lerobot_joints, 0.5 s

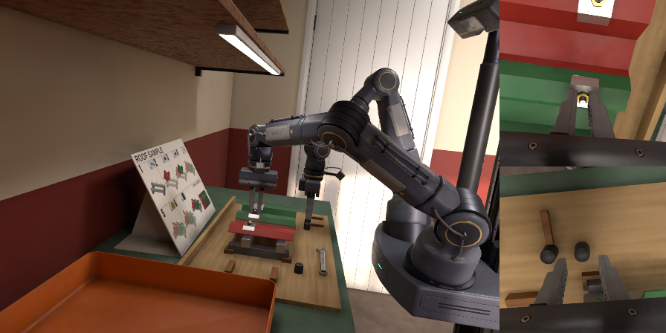R joints -26 26 -12 117 -21 44 30, 386 -138 70, 0 0 -100, 0 100 0, 35. L joints -8 58 34 67 -47 78 -40, 553 2 104, 0 0 -100, 100 5 0, 12. Torso joints 510. Base. Camera 428 1059 439, 14 -97 -19, -98 -16 9
{"right_j1.pos": -25.5, "right_j2.pos": 26.0, "right_j3.pos": -12.4, "right_j4.pos": 117.2, "right_j5.pos": -20.5, "right_j6.pos": 43.8, "right_j7.pos": 29.7, "right_grip.pos": 32, "left_j1.pos": -7.7, "left_j2.pos": 58.0, "left_j3.pos": 34.0, "left_j4.pos": 67.0, "left_j5.pos": -47.0, "left_j6.pos": 78.2, "left_j7.pos": -39.5, "left_grip.pos": 11, "t1.pos": 509.9, "forward.pos": 0.0, "left.pos": 0.0, "turn_left.pos": 0.0}

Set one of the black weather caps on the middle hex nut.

{"right_j1.pos": -24.7, "right_j2.pos": 28.6, "right_j3.pos": -12.9, "right_j4.pos": 118.1, "right_j5.pos": -21.1, "right_j6.pos": 40.1, "right_j7.pos": 30.0, "right_grip.pos": 32, "left_j1.pos": -7.7, "left_j2.pos": 58.0, "left_j3.pos": 34.2, "left_j4.pos": 67.0, "left_j5.pos": -47.1, "left_j6.pos": 78.3, "left_j7.pos": -40.4, "left_grip.pos": 0, "t1.pos": 509.9, "forward.pos": 0.0, "left.pos": -0.1, "turn_left.pos": 0.0}
